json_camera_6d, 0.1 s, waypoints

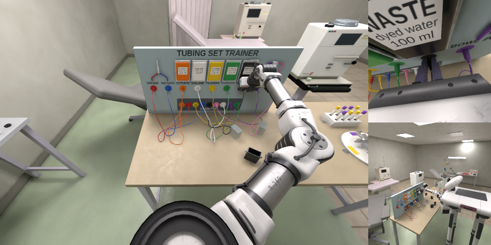R 345 -200 789, 0 5 100, 100 0 0, 11. Base. Head 0 45. Camera 626, 0 -71 -71
{"arm": {"position": [0.345, -0.200, 0.789], "rotation": [-0.002, -0.999, 0.051, 1.000, -0.003, -0.005], "gripper": 0.011}, "base": [0.000, 0.000, 0.000], "head": [0.001, 0.786]}

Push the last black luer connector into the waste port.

{"arm": {"position": [0.345, -0.201, 0.788], "rotation": [0.008, -0.999, 0.043, 1.000, 0.007, -0.005], "gripper": 0.032}, "base": [0.000, 0.001, 0.000], "head": [0.003, 0.786]}
